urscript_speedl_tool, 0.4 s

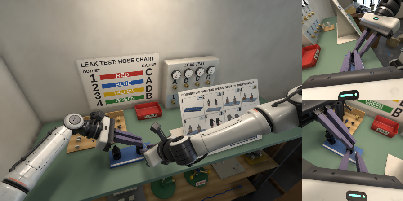R -22 511 377, -42 73 54, 80 0 61, 24. L -52 474 392, 85 51 14, 16 0 -99, 12. Base. Camera 557, 0 56 83, 100 0 0

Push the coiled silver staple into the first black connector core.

speedl(in_tool([0.001, 0.002, 0.000, 0.07, 0.00, -0.07]), a=5) # right
rq_move(218) # right
speedl(in_tool([0.000, 0.000, 0.000, 0.00, 0.00, 0.00]), a=5) # left
rq_move(238) # left
set_base([0.000, 0.000, 0.000])
